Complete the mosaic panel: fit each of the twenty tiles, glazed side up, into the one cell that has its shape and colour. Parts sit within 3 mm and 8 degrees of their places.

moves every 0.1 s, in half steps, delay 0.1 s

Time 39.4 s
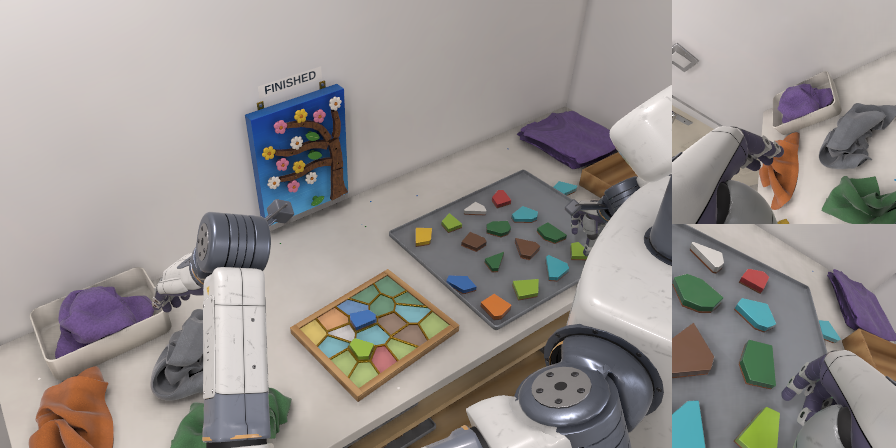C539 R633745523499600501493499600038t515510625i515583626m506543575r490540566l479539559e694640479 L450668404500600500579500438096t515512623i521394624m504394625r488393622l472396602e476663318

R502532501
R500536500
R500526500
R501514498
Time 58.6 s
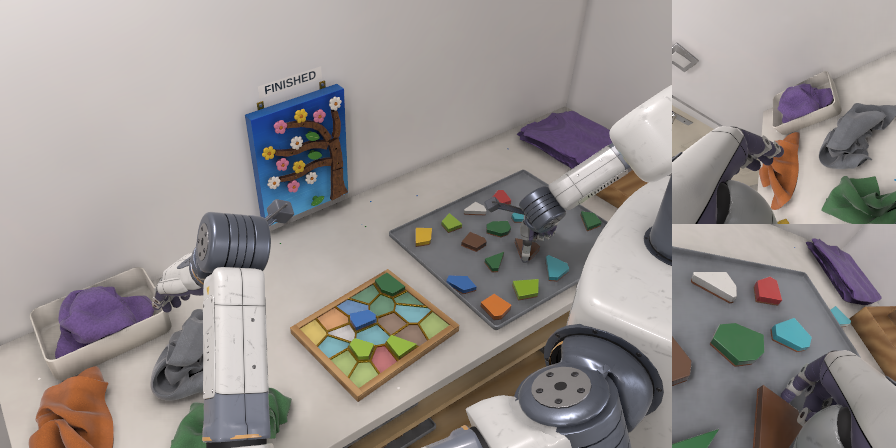C539 R604751526500600501535499594036t515510625i515579626m506543574r490540566l479539560e662654505 L450668404500600500579500438096t515512623i521394624m504394625r488393622l472396602e476663318

Ri500495500
Rt500501500i500497500
Rt500505500i500494499m500500498r500500499l500500499
Rt501510499i501489498m500500497r500500497l501500497
Rt501511499i501489498m500500497
R500492500t501513498i501488498m500500497r500500497l501501497
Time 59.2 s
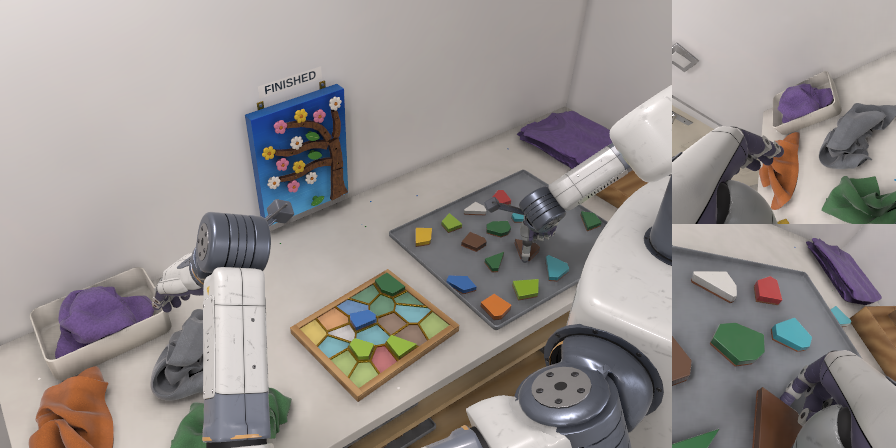C539 R604752526500600501535500594033t515511625i515576625m506543572r490540564l479539557e662654505 L450668404500600500579500438096t515512623i521394624m504394625r488393622l472396602e476663318

R500482500m500500497r500500497l501501497
R492464494500496500500m500500497
R479448481500488500500m500500497r500500497l500500498
R456446463500480500500
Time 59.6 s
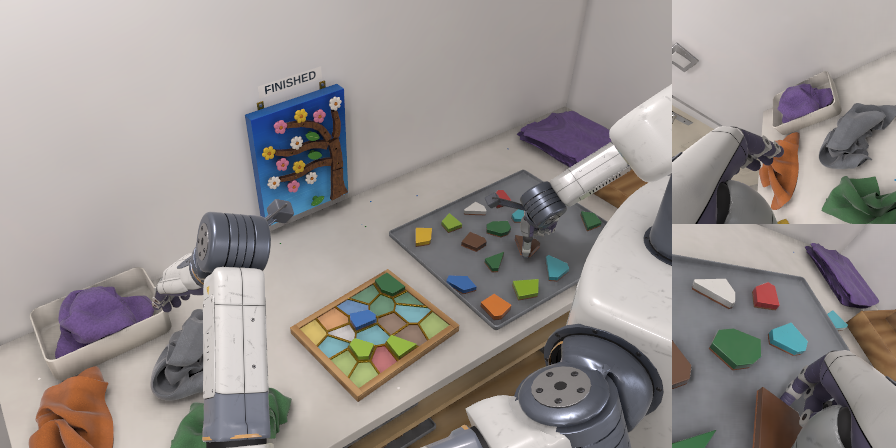C539 R603745525500600500532500595033t515512624i515576625m506543568r490540560l479540554e664652504 L450667404500600500579500438096t515512623i521394624m504394625r488393622l472396602e476663318

R433460443500472500500m500500497r500501497l500500498
R420480430500468500500
R414492425500466500500t500512499m500500497r500501498l500501498
R414500425500468500500e421522527
